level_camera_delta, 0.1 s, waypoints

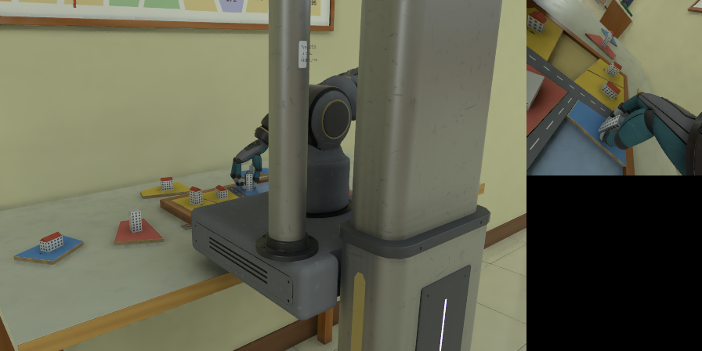R -41 343 1151, 0 100 0, -97 0 -25, 13, tips 13 25 105, 18 50 105, 4 50 105. Base. Camera 378, 0 27 96, 100 0 0

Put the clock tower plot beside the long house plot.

R499498500500500500501t500499500i500500500m500502500 B500501500
